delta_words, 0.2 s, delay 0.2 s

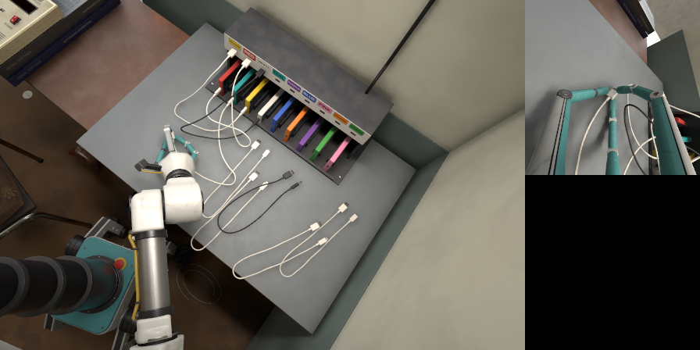R -182 825 370, -26 59 77, 73 -40 55, 17, tips 0 -15 199, 13 8 200, -13 8 200. Base. Camera 841, 8 95 31, 100 -8 0

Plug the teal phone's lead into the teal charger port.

R down 1 near 1 tipaway 0 close 17t500506501i496497500m504497500 B500500500
